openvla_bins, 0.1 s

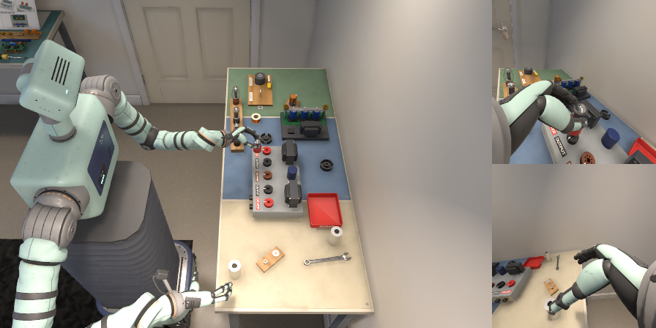R -91 317 1004, 28 -27 92, 94 28 -20, 81, tips 13 -10 103, 18 89 104, 3 90 105. L 40 -81 1379, 83 48 27, -26 77 -58, 20, tips 13 -21 104, 18 -54 106, 3 -54 105. Base. Camera 1262, 0 -60 -80

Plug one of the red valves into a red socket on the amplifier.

128 128 128 128 128 128 255 128 128 128 128 128 128 128 128 128 132 142 118 128 131 132 19 128 128 128 128 128 128 128 128 128 128 128 128
